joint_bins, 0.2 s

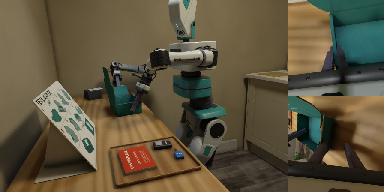R joints 50 50 -36 77 -77 93 -171, 507 -256 72, -1 68 -74, 15 -73 -67, 57. L joints 94 22 -106 120 -124 85 -69, 451 68 35, 50 8 -86, 14 -99 -1, 9. Torso joints 357. Base. Camera 591 1209 393, -18 -95 -24, -98 20 -6

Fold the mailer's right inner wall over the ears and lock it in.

130 123 124 146 124 122 149 114 128 128 128 128 128 128 128 0 128 128 128 128
